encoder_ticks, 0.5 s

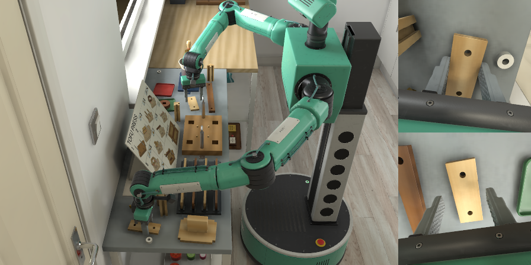R joints 93 44 -106 109 -93 76 -38, 545 -194 42, 0 0 -100, 97 23 0, 60. L joints 84 57 -98 61 93 -77 -4, 670 569 15, 0 0 -100, 15 99 0, 41. Torso joints 574. Base. Camera 438 1539 1219, 4 -78 -63, -100 -4 -1
3102,2545,843,3286,991,2911,1614,60,3004,2696,937,2744,3109,1174,1997,41,574,0,0,2048

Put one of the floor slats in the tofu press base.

3102,2546,843,3287,990,2911,1614,60,3042,2708,953,2763,3102,1123,2004,33,574,0,0,2048
